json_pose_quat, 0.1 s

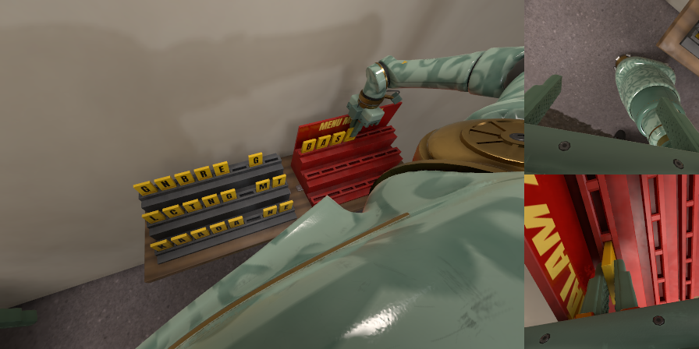R 299 -622 966, 0 0 -100, -94 33 0, 8. L 312 328 1069, 0 0 -100, 0 -100 0, 110. Base. Head -38 56. Camera 94 -44 1455, 44 -34 -83, -61 -79 0
{"right": {"position": [0.299, -0.622, 0.966], "rotation": [0.002, 0.579, -0.816, 0.000], "gripper": 0.008}, "left": {"position": [0.312, 0.328, 1.069], "rotation": [0.000, -1.000, -0.001, -0.002], "gripper": 0.110}, "base": [0.000, 0.000, 0.000], "head": [-0.662, 0.976]}

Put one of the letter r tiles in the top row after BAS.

{"right": {"position": [0.300, -0.622, 0.958], "gripper": 0.000}, "left": {"position": [0.312, 0.329, 1.069]}}
